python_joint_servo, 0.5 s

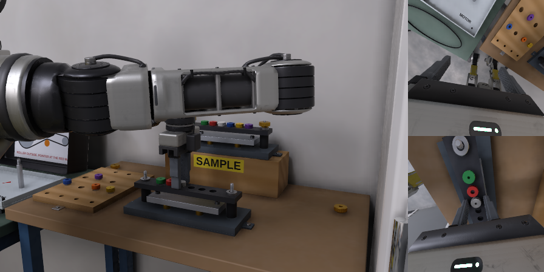R joints 99 76 -103 126 -91 85 -20, 340 -300 68, 0 0 -100, 94 -34 0, 34. L joints 121 46 -94 112 -63 98 -113, 367 168 244, 0 0 -100, 0 -100 0, 110. Torso joints 402. Base. Camera -471 -427 347, 97 9 -21, 9 -100 0
right.servo_j([1.736, 1.332, -1.804, 2.203, -1.581, 1.488, -0.357])
right.gripper.move(0.034)
left.servo_j([2.109, 0.804, -1.648, 1.955, -1.107, 1.717, -1.969])
left.gripper.move(0.110)
torso.move(0.402)
base.move(0.000, 0.000, 0.000)

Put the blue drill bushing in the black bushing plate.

right.servo_j([1.735, 1.015, -1.724, 2.117, -1.504, 1.512, -0.132])
right.gripper.move(0.038)
left.servo_j([2.109, 0.804, -1.647, 1.956, -1.106, 1.717, -1.968])
